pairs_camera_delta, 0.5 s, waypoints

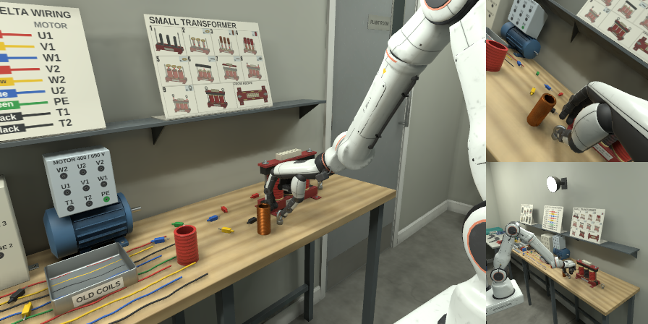R 109 139 939, -22 87 44, -75 -44 49, 21, tips 21 44 176, 34 86 179, 9 85 178, -14 59 85, -31 57 78. Camera 1300, -4 -96 -27

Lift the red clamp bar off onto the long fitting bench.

position x=+0 y=-124 z=-19 rotation rx=-1.2 ry=+2.0 rz=-1.3 grip=+30 thumb thumb_x=+0 thumb_y=-13 thumb_z=+0 index index_x=+0 index_y=+16 index_z=-1 middle middle_x=+0 middle_y=+16 middle_z=+0 ring ring_x=+0 ring_y=-1 ring_z=+7 little little_x=+1 little_y=-1 little_z=+6
